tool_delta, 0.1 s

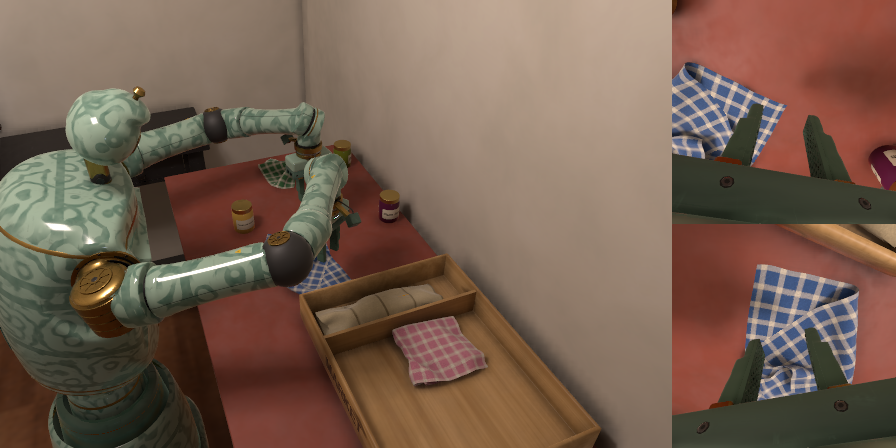R -24 818 990, 1 100 -1, -56 0 -83, 40. L -73 806 1210, 0 100 0, 87 0 50, 40. Base. Camera 906, 0 60 80, 100 1 0

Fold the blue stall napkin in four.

R523490504500500518500 L488499507500500508500 B500500500
